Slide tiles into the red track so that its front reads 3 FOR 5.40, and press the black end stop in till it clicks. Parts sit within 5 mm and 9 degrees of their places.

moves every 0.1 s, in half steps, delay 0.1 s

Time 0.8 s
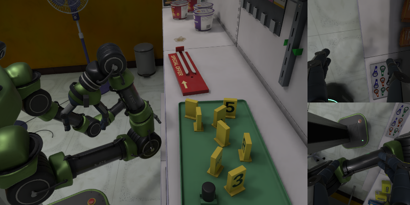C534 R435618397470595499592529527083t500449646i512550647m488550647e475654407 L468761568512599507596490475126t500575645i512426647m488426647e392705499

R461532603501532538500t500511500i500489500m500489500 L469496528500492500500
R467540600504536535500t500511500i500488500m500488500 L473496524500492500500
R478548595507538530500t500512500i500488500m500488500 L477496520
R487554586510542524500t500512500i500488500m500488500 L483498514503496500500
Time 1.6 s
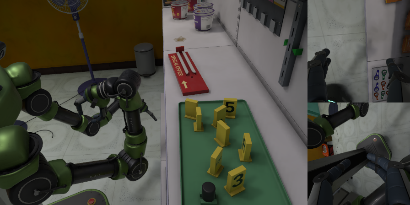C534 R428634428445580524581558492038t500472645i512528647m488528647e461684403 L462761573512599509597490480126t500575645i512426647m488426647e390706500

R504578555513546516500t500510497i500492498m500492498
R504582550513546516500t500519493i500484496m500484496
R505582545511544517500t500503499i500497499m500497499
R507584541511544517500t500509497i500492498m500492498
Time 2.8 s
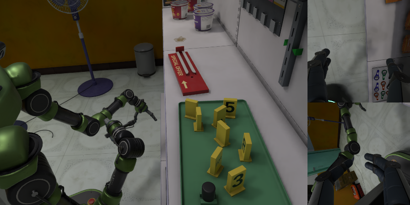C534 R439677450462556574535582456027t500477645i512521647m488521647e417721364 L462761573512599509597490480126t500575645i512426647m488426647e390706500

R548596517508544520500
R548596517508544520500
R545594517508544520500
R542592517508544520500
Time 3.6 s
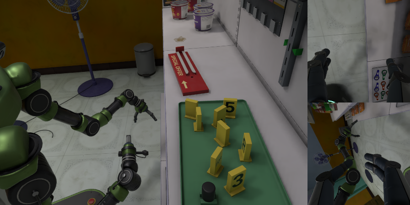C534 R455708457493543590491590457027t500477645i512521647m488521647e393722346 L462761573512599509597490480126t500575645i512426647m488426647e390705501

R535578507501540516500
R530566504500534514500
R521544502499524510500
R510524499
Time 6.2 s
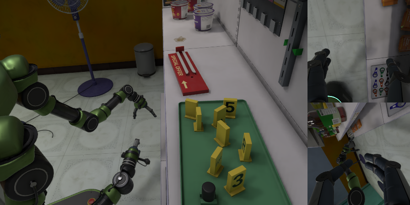C534 R461709458509543590473588461027t500477645i512521647m488521647e389710341 L462750573512599509597490480126t500575645i512426647m488426647e390695500

R499434499e501446501 L499432499e501444501
R500440497e500446500 L499438499e501444501
R500442497e500446500 L499440499e501444501
R499444499e500446500 L499444499e501444501
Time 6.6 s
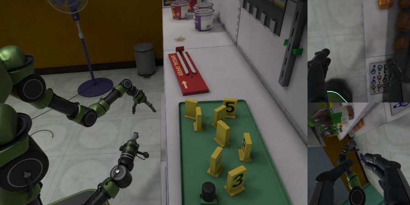C534 R461699458509543590473588461027t500477645i512521647m488521647e389701341 L462740573512599509597490480126t500575645i512426647m488426647e390686500

R499444499e500446500 L499444499e501444501
R499444499e500446500 L499444499e501444501
R499442499e501446501 L499442499e501444501
R499444499e500446500 L500444500e501444501
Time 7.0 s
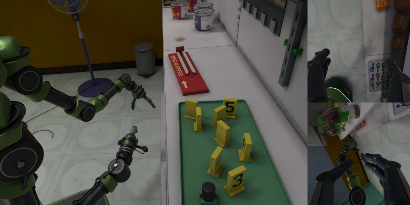C534 R461688458509543590473588461027t500477645i512521647m488521647e389692341 L462729573512599509597490480126t500575645i512426647m488426647e390677500

R499444499e501446501 L500442500e501444501
R500446497e500446500 L499444499e501444501
R500444497e501446501 L500442497e501444501
R500444497e501446501 L500444497e501444501
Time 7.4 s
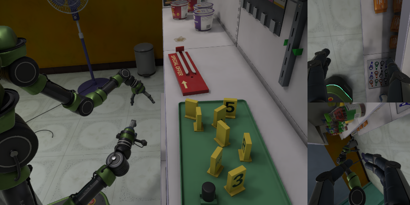C534 R461679458509543590473588461027t500477645i512521647m488521647e389683341 L462720573512599509597490480126t500575645i512426647m488426647e390668500

R499446499e501446501 L500444497e501444501
R499444499e501446501 L499442499e501444501
R499444499e501446501 L499444499e501444501
R499444499e501446501 L499444499e501444501
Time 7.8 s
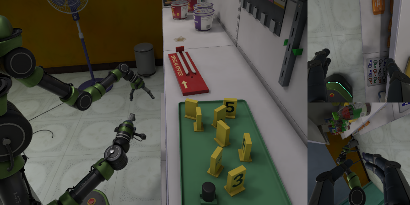C534 R461671458509543590473588461027t500477645i512521647m488521647e389674341 L462712573512599509597490480126t500575645i512426647m488426647e390659500

R499444499e501446501 L499442499e501444501
R499444499e501446501 L499444499e501444501
R500446497e501446501 L499444499e501444501
R500444497e501446501 L499444499e501444501
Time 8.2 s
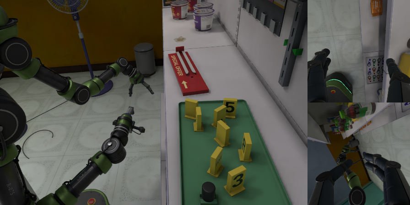C534 R461662458509543590473588461027t500477645i512521647m488521647e389664341 L462703573512599509597490480126t500575645i512426647m488426647e390649500

R500446497e501446501 L500444497e501444501
R499444499e501446501 L500442497e501444501
R499442499e501446501 L500442497e501444501
R499446499e500446500 L499444499e501444501
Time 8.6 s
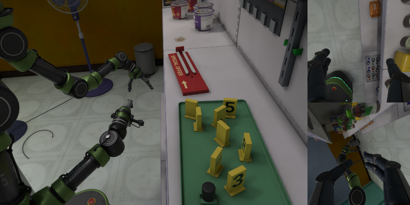C534 R461653458509543590473588461027t500477645i512521647m488521647e389655341 L462693573512599509597490480126t500575645i512426647m488426647e390640500

R499446499e500446500 L499444499e501444501
R499446499e500446500 L499446499e501444501
R499444499e501446501 L499442499e501444501
R500444497e501446501 L499444499e501444501
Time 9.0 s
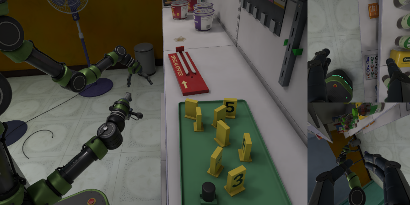C534 R461644458509543590473588461027t500477645i512521647m488521647e389646341 L462685573512599509597490480126t500575645i512426647m488426647e390631500

R500444497e501446501 L499442499e501444501
R500442497e501446501 L500442497e501444501
R499444499e500446500 L500442497e501444501
R499444499e500446500 L500442497e501444501
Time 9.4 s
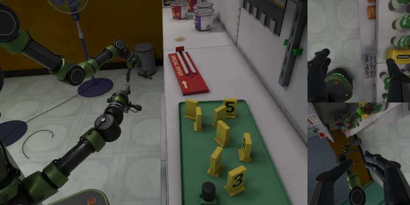C534 R461635458509543590473588461027t500477645i512521647m488521647e389637341 L462675573512599509597490480126t500575645i512426647m488426647e390622500

R499446499e500446500 L499444499e501444501
R499446499e500446500 L499446499e501444501
R500450497e500446500 L499448499e501444501
R499456496e500446500 L499454499e501444501
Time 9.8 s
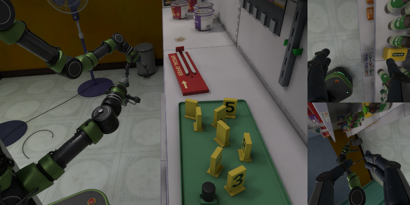C534 R461626458509543590473588461027t500477645i512521647m488521647e389628341 L462666573512599509597490480126t500575645i512426647m488426647e390613500

R499464496e500454500 L499462499e501452501
R499472499e500466500 L499470499e501464501
R499480499e501480501 L500480497e501478501
L500488497
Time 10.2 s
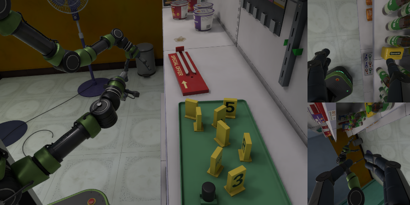C534 R461621458509543590473588461027t500477645i512521647m488521647e389621341 L462661573512599509597490480126t500575645i512426647m488426647e390606500

hold
hold
hold
R500494497 L499494499
R500488497e501492501 L499486499e501490501
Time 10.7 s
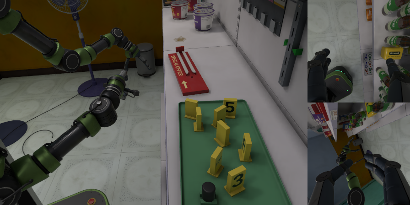C534 R461620458509543590473588461027t500477645i512521647m488521647e389621341 L462661573512599509597490480126t500575645i512426647m488426647e390606500

R499478499e501482501 L499476499e501480501
R497468497e500468500 L499464499e501466501
R497456497e500456500 L499454499e501456501
R497446497e501450501 L500444497e501448501
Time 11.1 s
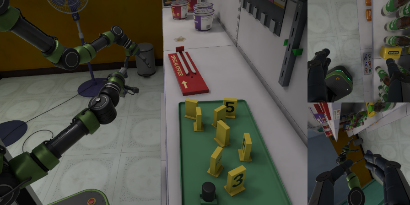C534 R461614458509543590473588461027t500477645i512521647m488521647e389616341 L462655573512599509597490480126t500575645i512426647m488426647e390601500

R500436497e503448503 L500434497e501446501
R500436497e503448503 L500434497e501446501
R500440497e501448501 L499438499e501446501
R499444499e501448501 L497444497e501446501
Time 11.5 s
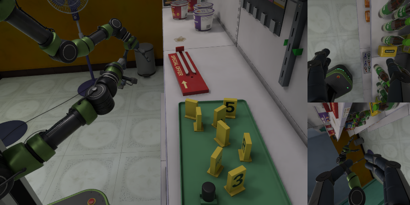C534 R461605458509543590473588461027t500477645i512521647m488521647e389607341 L462646573512599509597490480126t500575645i512426647m488426647e390592500

R499444499e501446501 L497444497e501446501
R499444499e501446501 L497444497e501444501
R497442497e501446501 L500442497e501444501
R499444496e500446500 L500444497e503444503
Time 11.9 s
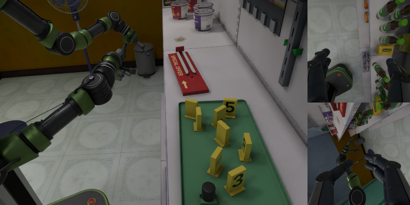C534 R461596458509543590473588461027t500477645i512521647m488521647e389598341 L462637573512599509597490480126t500575645i512426647m488426647e390583500

R499444496e500446500 L500444497e503444503
R500444497e501446501 L499442499e501444501
R499444499e501446501 L499444499e501444501
R499444499e501446501 L499442499e501444501
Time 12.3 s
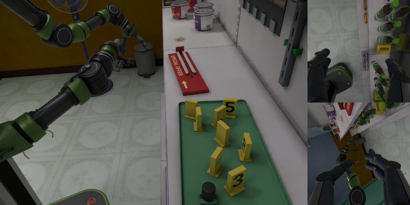C534 R461587458509543590473588461027t500477645i512521647m488521647e389589341 L462627573512599509597490480126t500575645i512426647m488426647e390574500

R499444499e501446501 L497442497e501444501
R499444496e501446501 L499442496e501444501
R499444496e501446501 L499444496e501444501
R499446496e500446500 L500444497e501444501
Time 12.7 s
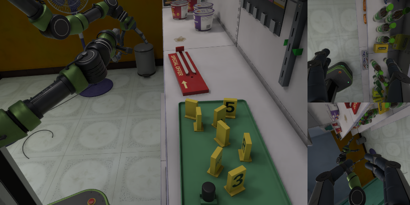C534 R461578458509543590473588461027t500477645i512521647m488521647e389580341 L462618573512599509597490480126t500575645i512426647m488426647e390565500

R499444499e501446501 L499444499e503444503
R499444499e501446501 L499444499e503444503
R499444499e501446501 L499444499e501444501
R499446496e501446501 L499444496e501444501
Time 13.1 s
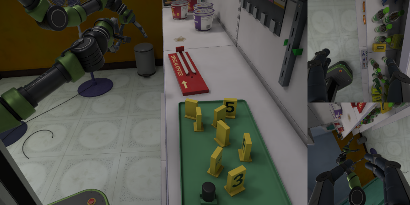C534 R461569458509543590473588461027t500477645i512521647m488521647e389571341 L462609573512599509597490480126t500575645i512426647m488426647e390556500

R499448496e500446500 L499444496e501444501
R499452496e500446500 L499450496e501444501
R499460499e500448500 L499458499e503446503
R499470499e501462501 L499470499e503460503
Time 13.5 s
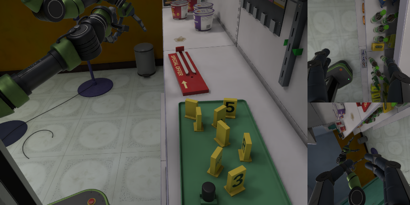C534 R461560458509543590473588461027t500477645i512521647m488521647e389562341 L462600573512599509597490480126t500575645i512426647m488426647e390547500

R499482499e501478501 L499480499
hold
hold
hold
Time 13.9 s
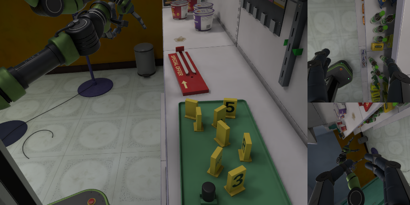C534 R461559458509543590473588461027t500477645i512521647m488521647e389559341 L462599573512599509597490480126t500575645i512426647m488426647e390544500

hold
B502497507
R499498496 B505491522
B509484540
B513479553
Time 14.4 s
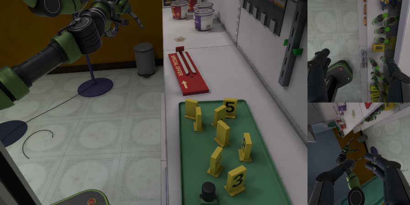C534 R459558463502543590477588458027t500477645i512521647m488521647e396559340 L451599578511599510599490488126t500575645i512426647m488426647e386544499

L503496494500500500500 B516476561
B516474564
B515476560
B512480551
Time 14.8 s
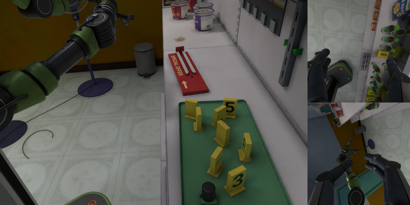C534 R458559471487543589483588455027t500477645i512521647m488521647e417559341 L430599584509599511599490505126t500575645i512426647m488426647e378544495

B509486537
B504493520
hold
hold
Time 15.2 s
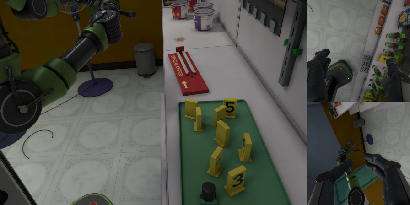C534 R456558475480543588487588454027t500477645i512521647m488521647e424559342 L420599585509599512599490512126t500575645i512426647m488426647e374544493

hold
hold
hold
R506500497
